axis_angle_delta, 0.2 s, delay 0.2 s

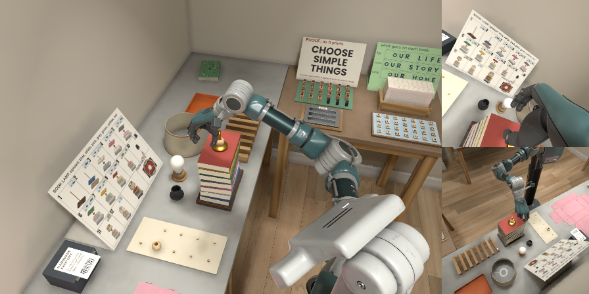R 581 -425 302, 1 0 -100, 99 11 1, 41, tips 15 19 124, 24 75 125, 7 75 125, -10 41 66, -22 39 60. Base. Camera 103 239 1054, 38 -61 -69, -85 -52 -1

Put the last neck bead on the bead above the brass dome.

position: 1.3 8.8 -5.2; rotation: 0.00 -0.06 1.00 11.9; gripper: 4.2; thumb: 0.0 0.0 0.0; index: 0.0 0.0 0.0; middle: 0.0 0.0 0.0; ring: 0.0 0.0 0.0; little: 0.0 0.0 0.0
base: 0.0 0.0 0.0
